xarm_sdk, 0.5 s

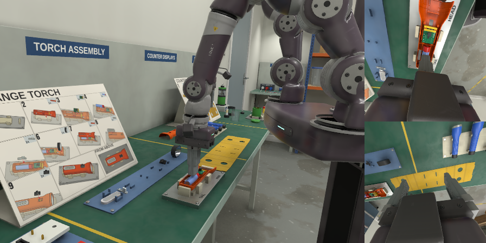R 334 -310 179, 0 -1 -100, -40 -92 1, 94. L 383 95 66, 0 1 -100, -91 41 1, 0. Base. Camera 408 771 350, 2 -98 -22, -100 -3 5
right.set_servo_cartesian([334.0, -310.4, 179.2, 179.7, -0.2, -23.7])
right.set_gripper_position(850)
left.set_servo_cartesian([383.3, 94.7, 65.7, 179.6, 0.3, -113.9])
left.set_gripper_position(0)
base.move(0.0, 0.0, 0.0)

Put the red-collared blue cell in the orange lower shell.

right.set_servo_cartesian([334.0, -310.3, 179.2, 179.6, -0.2, -23.7])
left.set_servo_cartesian([383.4, 94.3, 48.0, 180.0, -0.2, -113.9])
base.move(0.0, 0.1, 0.0)
